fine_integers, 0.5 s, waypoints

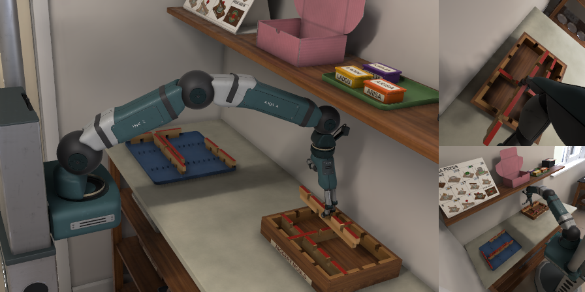R 693 -185 135, 11 59 -80, -10 -80 -60, 96, tips 15 -36 106, 23 130 107, 2 130 108. Base. Camera -215 -1279 908, 42 80 -42, 89 -45 5
69261,-18530,13537,-24988,1670,-1009,9600,1488,-3613,10644,2308,12971,10706,239,13010,10793,0,0,0

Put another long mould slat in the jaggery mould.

71461,-23561,12951,-25035,1615,-1159,9600,1484,-3654,10594,405,13684,9752,2040,11813,11294,3,0,-7
